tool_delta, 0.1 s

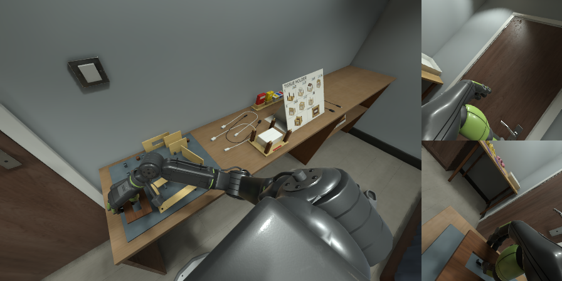R -306 557 217, -25 96 10, -81 -16 -56, 24, tips 15 27 124, 24 66 125, 7 66 125, -10 42 56, -22 41 51. L -485 245 -182, -24 0 97, 92 33 23, 96, tips 15 12 123, 21 -106 124, 4 -106 125, -13 -107 122, -28 -104 102. Base. Head -40 45. Camera 632, 0 71 70, 100 0 0

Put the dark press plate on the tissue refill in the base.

R496458476501496511485t501516496i499492498m500493497r500500500l500500500 L500501500500500500500 B500500500 E500500
